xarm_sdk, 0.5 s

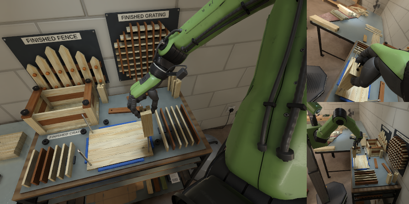R 397 -208 1187, -18 5 -98, 39 92 -2, 33, tips 16 22 124, 25 70 126, 6 70 126, -10 43 56. Base. Head -35 47. Camera 115 -46 1583, 56 -39 -73, -58 -82 0
arm.set_servo_cartesian([396.9, -208.4, 1187.4, -178.7, -10.9, 156.6])
arm.set_gripper_position(295)
arm.move_thumb(15.5, 21.6, 124.1)
arm.move_index(24.8, 69.5, 125.9)
arm.move_middle(5.9, 70.3, 125.5)
arm.move_ring(-10.1, 43.2, 56.0)
base.move(0.0, 0.0, 0.0)
head.move(-35.2, 46.9)

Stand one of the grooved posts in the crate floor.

arm.set_servo_cartesian([396.1, -208.6, 1178.0, -178.6, -10.5, 156.2])
arm.set_gripper_position(163)
arm.move_thumb(15.9, 35.7, 121.4)
arm.move_index(23.9, 61.9, 124.4)
arm.move_middle(5.6, 63.8, 123.7)
arm.move_ring(-10.1, 43.3, 56.0)
